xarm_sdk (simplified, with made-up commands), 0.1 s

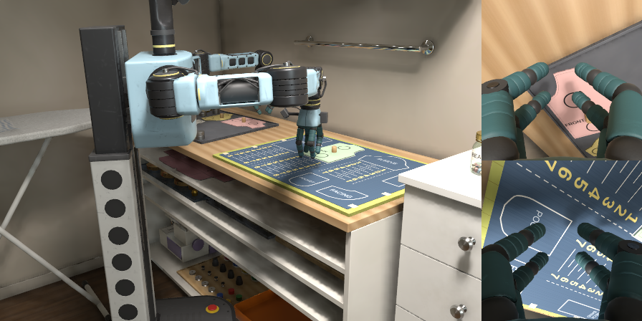R 464 25 87, 0 0 -100, 50 86 0, 32, tips 19 -24 131, 19 24 131, -19 24 131, -19 -24 131. L 405 658 87, 0 5 -100, -99 -11 -1, 26, tips 19 21 131, 19 -21 131, -19 -20 131, -19 20 131. Base. Camera 154 -1326 506, 7 95 -31, 100 -8 -4
right.set_servo_cartesian([463.6, 25.2, 86.9, 179.8, -0.1, 149.8])
right.set_gripper_position(245)
right.move_thumb(18.6, -24.4, 131.4)
right.move_index(18.6, 24.0, 131.1)
right.move_middle(-18.6, 24.1, 131.1)
right.move_ring(-18.6, -23.8, 130.6)
left.set_servo_cartesian([405.1, 658.4, 87.2, -179.7, 3.1, -83.6])
left.set_gripper_position(198)
left.move_thumb(18.6, 21.0, 131.2)
left.move_index(18.6, -21.2, 131.0)
left.move_middle(-18.6, -20.4, 131.2)
left.move_ring(-18.6, 20.0, 131.1)
base.move(0.0, 0.0, 0.0)

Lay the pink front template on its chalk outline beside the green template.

right.set_servo_cartesian([463.7, 25.1, 86.9, 179.8, -0.1, 149.8])
right.set_gripper_position(242)
right.move_index(18.6, 24.2, 130.7)
right.move_middle(-18.6, 24.2, 130.7)
right.move_ring(-18.6, -24.2, 130.7)
left.set_servo_cartesian([401.2, 668.9, 87.2, -179.7, 3.6, -85.7])
left.set_gripper_position(199)
left.move_thumb(18.5, 21.3, 130.7)
left.move_index(18.6, -21.1, 131.1)
left.move_middle(-18.6, -20.3, 131.2)
left.move_ring(-18.6, 20.2, 131.2)
base.move(-0.1, 0.0, 0.0)
